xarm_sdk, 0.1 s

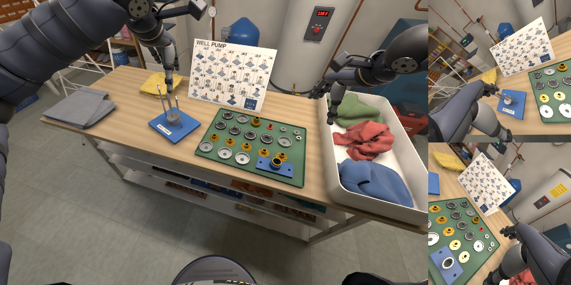R 517 -325 274, 0 0 -100, 100 0 0, 96, tips 15 -12 123, 21 106 124, 4 106 125, -13 107 122, -28 104 102. L 573 101 344, 0 0 -100, -100 0 0, 96, tips 15 12 123, 21 -106 124, 4 -106 125, -13 -107 122, -28 -104 102. Base. Head -2 50. Camera 128 -2 581, 65 -2 -76, -3 -100 0
right.set_servo_cartesian([516.6, -324.9, 274.2, -179.9, -0.1, 90.0])
right.set_gripper_position(850)
right.move_thumb(14.9, -12.0, 123.1)
right.move_index(21.1, 105.6, 124.3)
right.move_middle(3.9, 106.3, 125.3)
right.move_ring(-12.6, 106.7, 121.6)
right.move_little(-28.2, 104.3, 102.2)
left.set_servo_cartesian([573.1, 101.3, 343.5, 180.0, 0.0, -90.0])
left.set_gripper_position(850)
left.move_thumb(15.1, 12.0, 123.1)
left.move_index(21.1, -105.7, 124.2)
left.move_middle(4.0, -106.2, 125.3)
left.move_ring(-12.5, -106.9, 121.5)
left.move_little(-28.1, -104.4, 102.2)
base.move(0.0, 0.0, 0.0)
head.move(-1.6, 49.6)

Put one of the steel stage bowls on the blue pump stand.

right.set_servo_cartesian([516.9, -325.0, 274.1, -179.9, -0.1, 90.0])
left.move_middle(4.0, -104.2, 125.3)
